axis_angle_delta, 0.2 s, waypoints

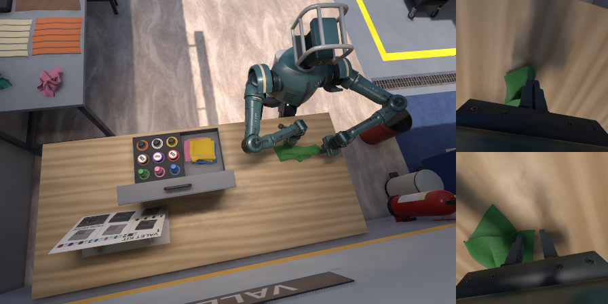R 276 -21 14, 1 0 -100, -93 37 -1, 31. L 386 162 51, 1 0 -100, 100 -3 1, 2. Base. Camera 678 -597 1287, -29 16 -94, 20 98 10

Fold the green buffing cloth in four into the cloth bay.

right position: 0.2 -0.2 -0.4; rotation: 0.32 0.95 0.00 0.5; gripper: 2.4
left position: 0.0 0.0 0.0; gripper: 0.3
base: 0.0 0.0 0.0
